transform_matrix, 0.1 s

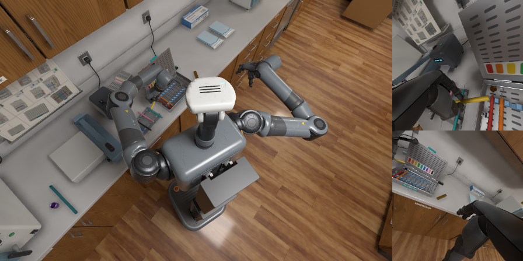R 345 -495 247, 0 0 -100, 100 0 0, 96, tips 17 -13 122, 29 106 123, 6 107 125, -18 107 121. L 574 2 93, -5 -7 -100, -35 -93 9, 0, tips 16 -35 123, 24 -55 125, 6 -45 63, -14 -43 56. Base. Camera -150 187 1121, 36 -26 -90, -52 -85 4
right matrix: 0.000 1.000 0.000 0.345 1.000 0.000 0.001 -0.495 0.001 0.000 -1.000 0.247; gripper: 0.096; thumb: 0.017 -0.013 0.122; index: 0.029 0.106 0.123; middle: 0.006 0.107 0.125; ring: -0.018 0.107 0.121
left matrix: 0.935 -0.353 -0.045 0.574 -0.356 -0.932 -0.074 0.002 -0.016 0.085 -0.996 0.093; gripper: 0.000; thumb: 0.016 -0.035 0.123; index: 0.024 -0.055 0.125; middle: 0.006 -0.045 0.063; ring: -0.014 -0.043 0.056
base: 0.000 0.000 0.000

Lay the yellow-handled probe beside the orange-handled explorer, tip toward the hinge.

left matrix: 0.815 -0.575 -0.066 0.579 -0.579 -0.813 -0.068 -0.011 -0.015 0.094 -0.996 0.096; thumb: 0.018 -0.043 0.121; index: 0.023 -0.048 0.122; ring: -0.013 -0.042 0.056
